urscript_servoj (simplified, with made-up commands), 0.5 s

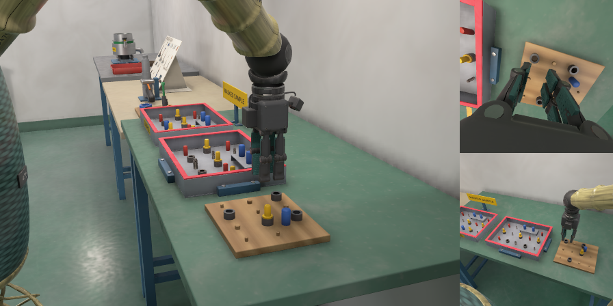R joints 137 21 43 108 -50 -58 47, 686 -47 91, 0 1 -100, 15 -99 -1, 31. Torso joints 483. Camera 480 -945 428, 14 94 -31, 99 -15 -2
servoj([2.3871, 0.3674, 0.7431, 1.8801, -0.8659, -1.0160, 0.8285])
rq_move(184)
set_torso([0.483])

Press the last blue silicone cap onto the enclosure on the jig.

servoj([2.3963, 0.4872, 0.6719, 1.8749, -0.9205, -1.0471, 0.7240])
